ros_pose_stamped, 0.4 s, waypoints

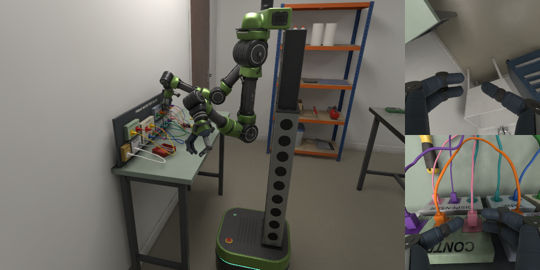R 662 -169 1032, 14 0 -99, -5 100 0, 26, tips 0 -22 129, 12 21 130, -12 21 131. L 252 518 1051, 10 28 -95, -85 52 7, 26, tips 0 22 129, 12 -21 131, -12 -21 130. Base. Camera -25 1471 1544, 24 -90 -37, -97 -26 0
right_pose: {position: {x: 0.6618, y: -0.1695, z: 1.0319}, orientation: {x: -0.026, y: 0.997, z: 0.000, w: 0.071}}
right_gripper: {position: 0.0255}
right_thumb: {thumb_x: 0.0000, thumb_y: -0.0216, thumb_z: 0.1293}
right_index: {index_x: 0.0115, index_y: 0.0209, index_z: 0.1304}
right_middle: {middle_x: -0.0115, middle_y: 0.0212, middle_z: 0.1306}
left_pose: {position: {x: 0.2522, y: 0.5184, z: 1.0515}, orientation: {x: -0.481, y: 0.864, z: 0.100, w: 0.112}}
left_gripper: {position: 0.0258}
left_thumb: {thumb_x: 0.0000, thumb_y: 0.0221, thumb_z: 0.1293}
left_index: {index_x: 0.0115, index_y: -0.0208, index_z: 0.1305}
left_middle: {middle_x: -0.0115, middle_y: -0.0210, middle_z: 0.1302}
base: {forward: 0.0000, left: 0.0000, turn_left: 0.000}

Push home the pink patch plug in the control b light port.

right_pose: {position: {x: 0.6645, y: -0.1700, z: 1.0172}, orientation: {x: -0.026, y: 0.997, z: 0.001, w: 0.072}}
right_gripper: {position: 0.0258}
right_thumb: {thumb_x: 0.0000, thumb_y: -0.0214, thumb_z: 0.1295}
right_index: {index_x: 0.0115, index_y: 0.0208, index_z: 0.1304}
right_middle: {middle_x: -0.0115, middle_y: 0.0215, middle_z: 0.1306}
left_pose: {position: {x: 0.2520, y: 0.5185, z: 1.0516}, orientation: {x: -0.481, y: 0.864, z: 0.100, w: 0.112}}
left_gripper: {position: 0.0257}
left_thumb: {thumb_x: 0.0000, thumb_y: 0.0215, thumb_z: 0.1288}
left_index: {index_x: 0.0115, index_y: -0.0206, index_z: 0.1305}
left_middle: {middle_x: -0.0115, middle_y: -0.0209, middle_z: 0.1303}
base: {forward: 0.0000, left: -0.0001, turn_left: 0.000}
